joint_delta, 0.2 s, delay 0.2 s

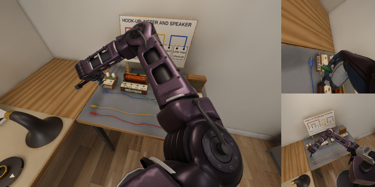R joints 107 33 -130 89 62 -68 77, 588 -238 114, -13 -33 -93, 95 -30 -2, 3, tips 14 28 90, 16 48 91, 5 38 52, -8 35 47, -18 34 43. Torso joints 641. Base. Head -46 49. Camera 106 -59 557, 46 -47 -75, -72 -70 0

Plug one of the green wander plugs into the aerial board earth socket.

R517496472522397494352497t502507497i501494497m500500500r500500500l500501499 B500500500
